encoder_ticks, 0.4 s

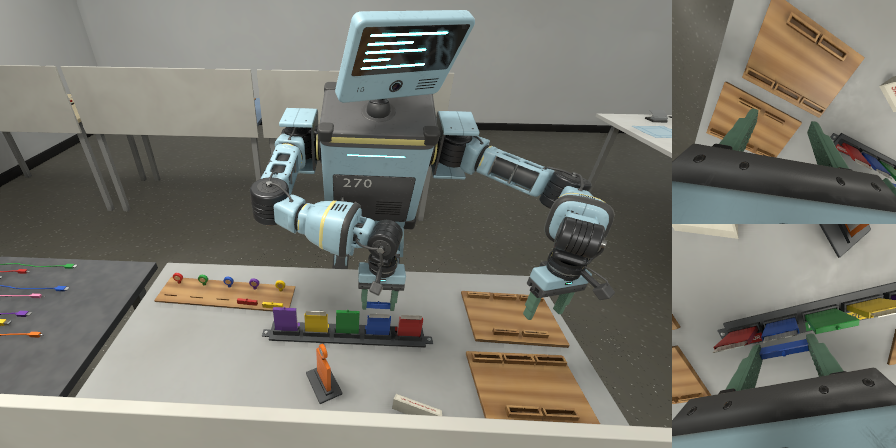R joints 106 8 -92 82 85 -86 73, 491 18 130, 0 0 -100, 2 -100 0, 61. L joints 99 55 -70 85 82 -99 45, 542 394 195, 0 0 -100, 29 -96 0, 70. Torso joints 454. Base. Camera 1160 -48 816, -83 -6 -55, -7 100 1
3250,2140,998,2985,3019,1064,2880,61,3175,2674,1249,3009,2984,919,2556,70,454,0,0,2048

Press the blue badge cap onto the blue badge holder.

3241,2128,993,2969,3009,1073,2876,52,3175,2675,1249,3010,2984,919,2556,70,454,0,0,2048
